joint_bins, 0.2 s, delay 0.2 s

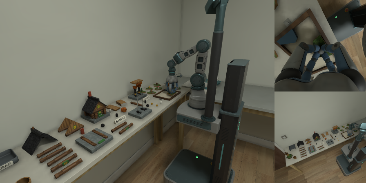R joints 67 -75 -11 140 2 52 -98, 352 -134 47, 0 -3 -100, -23 97 -3, 16, tips 0 -16 157, 17 0 157, 0 19 157, -15 0 157. Torso joints 532. Base. Camera -292 1153 562, 60 -73 -34, -78 -62 -4

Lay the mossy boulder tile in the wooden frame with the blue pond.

128 128 129 130 128 125 129 3 128 128 128 128 128 128 128 128 128 128 128 128 128 128 128 128
